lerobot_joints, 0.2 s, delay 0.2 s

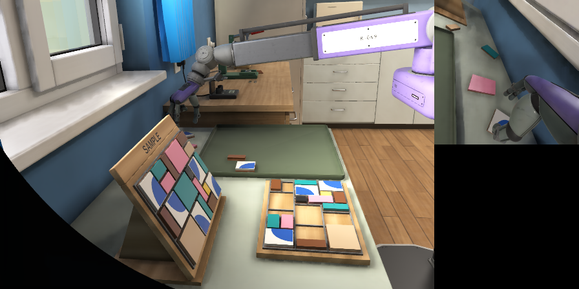R joints 12 83 230 32 -62 -61, 816 -70 844, -1 0 -100, 78 62 -1, 61, tips 15 10 122, 24 86 123, 6 86 123, -8 31 78, -18 32 70. Torso joints 630. Base. Camera 591 1180 1205, 9 -94 -33, -100 -8 -4
{"j1.pos": 12.3, "j2.pos": 83.2, "j3.pos": 229.8, "j4.pos": 31.7, "j5.pos": -62.0, "j6.pos": -60.5, "grip.pos": 65, "thumb_x.pos": 14.7, "thumb_y.pos": 9.8, "thumb_z.pos": 121.8, "index_x.pos": 23.8, "index_y.pos": 85.5, "index_z.pos": 123.2, "middle_x.pos": 6.4, "middle_y.pos": 85.5, "middle_z.pos": 122.9, "ring_x.pos": -8.2, "ring_y.pos": 31.2, "ring_z.pos": 77.9, "little_x.pos": -17.9, "little_y.pos": 31.9, "little_z.pos": 70.3, "t1.pos": 630.0, "forward.pos": 0.0, "left.pos": 0.0, "turn_left.pos": 0.0}

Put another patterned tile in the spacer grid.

{"j1.pos": 14.3, "j2.pos": 81.9, "j3.pos": 251.2, "j4.pos": 33.9, "j5.pos": -63.4, "j6.pos": -66.3, "grip.pos": 65, "thumb_x.pos": 14.7, "thumb_y.pos": 9.6, "thumb_z.pos": 121.8, "index_x.pos": 23.8, "index_y.pos": 85.1, "index_z.pos": 123.1, "middle_x.pos": 6.4, "middle_y.pos": 85.9, "middle_z.pos": 122.9, "ring_x.pos": -8.3, "ring_y.pos": 31.2, "ring_z.pos": 77.7, "little_x.pos": -17.4, "little_y.pos": 32.0, "little_z.pos": 70.5, "t1.pos": 630.0, "forward.pos": -0.1, "left.pos": 0.0, "turn_left.pos": 0.0}
